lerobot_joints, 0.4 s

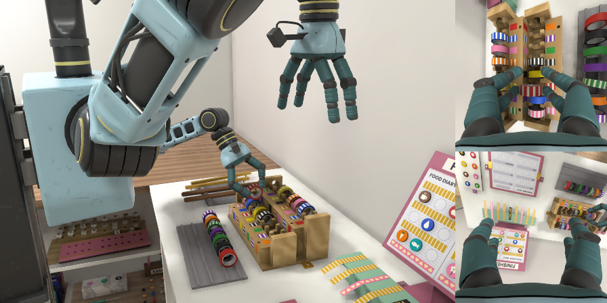R joints -11 133 36 104 -44 95 125, 392 -267 416, 0 0 -100, 0 100 0, 112, tips 19 -66 131, 19 66 131, -19 66 131, -19 -66 131. L joints 31 35 -39 115 60 -77 33, 466 47 135, 24 -56 -80, -90 19 -40, 27, tips 19 23 130, 19 -21 130, -19 -27 131, -19 27 131. Torso joints 710. Base. Camera -15 -735 532, 44 85 -30, 88 -47 -3
{"right_j1.pos": -11.4, "right_j2.pos": 133.3, "right_j3.pos": 36.3, "right_j4.pos": 104.1, "right_j5.pos": -43.9, "right_j6.pos": 95.1, "right_j7.pos": 125.1, "right_grip.pos": 100, "right_thumb_x.pos": 18.6, "right_thumb_y.pos": -65.8, "right_thumb_z.pos": 131.2, "right_index_x.pos": 18.6, "right_index_y.pos": 65.7, "right_index_z.pos": 131.2, "right_middle_x.pos": -18.6, "right_middle_y.pos": 65.7, "right_middle_z.pos": 131.2, "right_ring_x.pos": -18.6, "right_ring_y.pos": -65.7, "right_ring_z.pos": 131.2, "left_j1.pos": 31.5, "left_j2.pos": 34.6, "left_j3.pos": -38.7, "left_j4.pos": 115.3, "left_j5.pos": 60.2, "left_j6.pos": -77.3, "left_j7.pos": 33.2, "left_grip.pos": 24, "left_thumb_x.pos": 18.6, "left_thumb_y.pos": 22.7, "left_thumb_z.pos": 130.3, "left_index_x.pos": 18.6, "left_index_y.pos": -20.6, "left_index_z.pos": 130.1, "left_middle_x.pos": -18.6, "left_middle_y.pos": -27.2, "left_middle_z.pos": 131.1, "left_ring_x.pos": -18.6, "left_ring_y.pos": 26.7, "left_ring_z.pos": 131.0, "t1.pos": 709.5, "forward.pos": 0.0, "left.pos": 0.0, "turn_left.pos": 0.0}

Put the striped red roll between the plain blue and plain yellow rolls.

{"right_j1.pos": -11.4, "right_j2.pos": 133.3, "right_j3.pos": 36.3, "right_j4.pos": 104.1, "right_j5.pos": -43.9, "right_j6.pos": 95.1, "right_j7.pos": 125.1, "right_grip.pos": 100, "right_thumb_x.pos": 18.6, "right_thumb_y.pos": -65.8, "right_thumb_z.pos": 131.2, "right_index_x.pos": 18.6, "right_index_y.pos": 65.7, "right_index_z.pos": 131.2, "right_middle_x.pos": -18.6, "right_middle_y.pos": 65.7, "right_middle_z.pos": 131.2, "right_ring_x.pos": -18.6, "right_ring_y.pos": -65.7, "right_ring_z.pos": 131.2, "left_j1.pos": 29.5, "left_j2.pos": 34.9, "left_j3.pos": -39.3, "left_j4.pos": 114.6, "left_j5.pos": 58.4, "left_j6.pos": -74.6, "left_j7.pos": 32.3, "left_grip.pos": 24, "left_thumb_x.pos": 18.6, "left_thumb_y.pos": 23.3, "left_thumb_z.pos": 130.4, "left_index_x.pos": 18.6, "left_index_y.pos": -20.3, "left_index_z.pos": 130.1, "left_middle_x.pos": -18.6, "left_middle_y.pos": -21.3, "left_middle_z.pos": 130.1, "left_ring_x.pos": -18.6, "left_ring_y.pos": 21.1, "left_ring_z.pos": 130.1, "t1.pos": 709.5, "forward.pos": 0.0, "left.pos": 0.0, "turn_left.pos": 0.0}
